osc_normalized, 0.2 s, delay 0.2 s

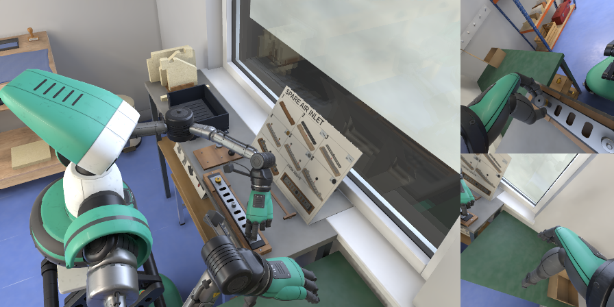R 329 -498 332, 0 0 -100, 100 0 0, 96, tips 15 -12 123, 21 106 124, 4 106 125, -13 107 122, -28 104 102. L 455 -164 56, 2 1 -100, 51 86 2, 30, tips 16 -23 124, 25 -69 125, 7 -69 125, -10 -41 57, -22 -41 52. Base. Camera 123 -771 981, 29 69 -67, 92 -39 0

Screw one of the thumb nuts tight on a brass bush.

[0.000, 0.000, 0.000, 0.000, 0.000, 0.000, -1.00, 0.000, 0.000, 0.000, 0.000, 0.000, 0.000, 0.000, 0.000, 0.000, 0.000, 0.000, 0.000, 0.000, 0.000, 0.000, -0.003, 0.000, 0.000, -0.007, 0.003, 0.514, 0.33, 0.000, 0.000, 0.000, 0.000, 0.000, 0.000, 0.000, 0.007, -0.001, 0.000, 0.001, 0.008, 0.000, 0.000, 0.000, 0.000, 0.000, 0.000]
